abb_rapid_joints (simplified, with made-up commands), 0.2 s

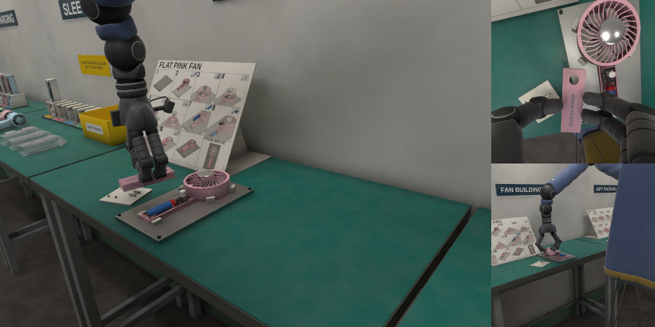R joints 120 17 -127 116 -54 16 -61, 658 -23 67, -1 0 -100, -43 -90 0, 28, tips 0 -27 158, 15 24 160, -15 24 160. Torso joints 594. Base. Camera 148 -634 376, 77 52 -36, 54 -84 -7
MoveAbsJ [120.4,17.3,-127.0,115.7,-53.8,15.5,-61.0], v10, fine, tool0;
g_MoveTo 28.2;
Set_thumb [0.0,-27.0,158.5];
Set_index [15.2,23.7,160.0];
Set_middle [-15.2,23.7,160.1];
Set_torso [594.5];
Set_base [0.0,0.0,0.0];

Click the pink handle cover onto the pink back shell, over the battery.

MoveAbsJ [121.4,22.0,-127.1,120.9,-55.6,14.3,-71.8], v300, fine, tool0;
g_MoveTo 13.4;
Set_thumb [0.0,-22.6,156.4];
Set_index [15.2,19.7,158.6];
Set_middle [-15.2,20.2,158.7];
